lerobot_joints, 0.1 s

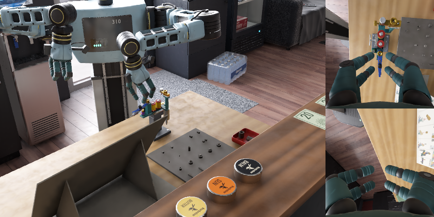R joints 117 41 -96 108 -75 104 -130, 429 -173 1120, 5 -20 -98, 96 26 0, 18, tips 19 -17 109, 19 17 109, -19 17 109, -19 -17 109. L joints 99 32 -96 111 -77 99 116, 374 106 1006, -15 19 -97, 79 61 0, 24, tips 19 20 131, 19 -20 131, -19 -20 131, -19 20 131. Torso joints 713. Base. Camera 1593 21 1639, -86 11 -49, 14 99 -3
{"right_j1.pos": 116.6, "right_j2.pos": 41.4, "right_j3.pos": -95.7, "right_j4.pos": 108.4, "right_j5.pos": -75.0, "right_j6.pos": 104.5, "right_j7.pos": -129.5, "right_grip.pos": 16, "right_thumb_x.pos": 18.6, "right_thumb_y.pos": -17.1, "right_thumb_z.pos": 108.6, "right_index_x.pos": 18.6, "right_index_y.pos": 17.4, "right_index_z.pos": 108.8, "right_middle_x.pos": -18.6, "right_middle_y.pos": 17.4, "right_middle_z.pos": 109.2, "right_ring_x.pos": -18.6, "right_ring_y.pos": -17.2, "right_ring_z.pos": 109.2, "left_j1.pos": 99.2, "left_j2.pos": 31.7, "left_j3.pos": -95.8, "left_j4.pos": 110.8, "left_j5.pos": -77.0, "left_j6.pos": 98.7, "left_j7.pos": 116.3, "left_grip.pos": 21, "left_thumb_x.pos": 18.5, "left_thumb_y.pos": 19.9, "left_thumb_z.pos": 130.9, "left_index_x.pos": 18.6, "left_index_y.pos": -19.9, "left_index_z.pos": 130.6, "left_middle_x.pos": -18.6, "left_middle_y.pos": -19.8, "left_middle_z.pos": 130.8, "left_ring_x.pos": -18.6, "left_ring_y.pos": 20.0, "left_ring_z.pos": 130.6, "t1.pos": 712.5, "forward.pos": 0.0, "left.pos": 0.0, "turn_left.pos": 0.0}

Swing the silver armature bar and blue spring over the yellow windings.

{"right_j1.pos": 116.6, "right_j2.pos": 41.4, "right_j3.pos": -95.7, "right_j4.pos": 108.4, "right_j5.pos": -75.0, "right_j6.pos": 104.5, "right_j7.pos": -129.5, "right_grip.pos": 16, "right_thumb_x.pos": 18.6, "right_thumb_y.pos": -17.2, "right_thumb_z.pos": 108.5, "right_index_x.pos": 18.6, "right_index_y.pos": 17.5, "right_index_z.pos": 108.7, "right_middle_x.pos": -18.6, "right_middle_y.pos": 17.6, "right_middle_z.pos": 109.3, "right_ring_x.pos": -18.6, "right_ring_y.pos": -17.4, "right_ring_z.pos": 109.3, "left_j1.pos": 98.6, "left_j2.pos": 31.7, "left_j3.pos": -96.3, "left_j4.pos": 110.9, "left_j5.pos": -77.8, "left_j6.pos": 98.1, "left_j7.pos": 116.2, "left_grip.pos": 21, "left_thumb_x.pos": 18.7, "left_thumb_y.pos": 19.6, "left_thumb_z.pos": 130.9, "left_index_x.pos": 18.6, "left_index_y.pos": -20.3, "left_index_z.pos": 130.7, "left_middle_x.pos": -18.6, "left_middle_y.pos": -20.2, "left_middle_z.pos": 130.9, "left_ring_x.pos": -18.6, "left_ring_y.pos": 20.4, "left_ring_z.pos": 130.8, "t1.pos": 712.5, "forward.pos": 0.0, "left.pos": 0.0, "turn_left.pos": 0.0}
